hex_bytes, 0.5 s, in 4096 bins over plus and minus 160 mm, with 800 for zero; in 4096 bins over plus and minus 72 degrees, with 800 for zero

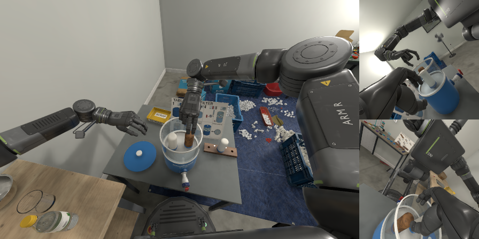R 54 399 307, -4 98 -20, -24 -20 -95, 50, tips 15 15 124, 24 79 125, 6 79 125, -10 40 66, -22 39 60. L -176 448 307, 52 86 -3, -85 52 4, 38, tips 15 -20 124, 24 -73 126, 7 -73 125, -10 -41 65, -22 -40 59. Base. Head -4 46. Camera 696, 0 76 65, 100 -1 0

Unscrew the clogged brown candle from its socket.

7EC7F086E8008008007BF8008008008008008008008008008008008008008008007F850A8888BC7EF7F59A680080080080080080080080080080080180C80A80D810800800800800800
